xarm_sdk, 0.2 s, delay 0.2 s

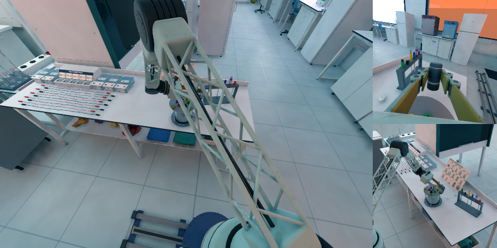R 843 265 257, 39 -86 -34, -91 -42 0, 40. Base. Camera 55 224 865, 62 11 -78, 18 -98 0
arm.set_servo_cartesian([842.8, 264.8, 257.2, 179.8, -70.3, -65.3])
arm.set_gripper_position(194)
base.move(0.0, 0.0, 0.0)

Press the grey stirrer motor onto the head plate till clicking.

arm.set_servo_cartesian([814.3, 364.0, 278.2, 176.9, -85.8, -57.0])
arm.set_gripper_position(115)
base.move(0.0, 0.1, 0.0)
